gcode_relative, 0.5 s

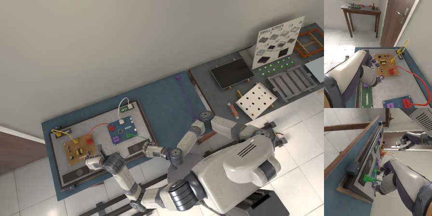R 365 242 93, 74 -4 -67, 14 99 9, 18, tips 14 23 124, 15 71 126, 6 43 72, -10 40 62, -22 39 56. L 460 525 193, 67 -3 -74, 5 -100 8, 18, tips 15 -24 124, 15 -70 125, 6 -43 74, -10 -40 66, -21 -39 59. Base. Camera 198 294 1166, 29 -21 -93, -49 -87 4

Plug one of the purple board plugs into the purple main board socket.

T1 G91 G1 X12.3 Y0.2 Z104.5 A-1.5 B0.5 C1.0 S18.4
T1 M100 (middle) 0.3 0.4 1.3
T1 M100 (ring) 0.1 0.0 2.0
T1 M100 (little) -0.2 0.5 1.2
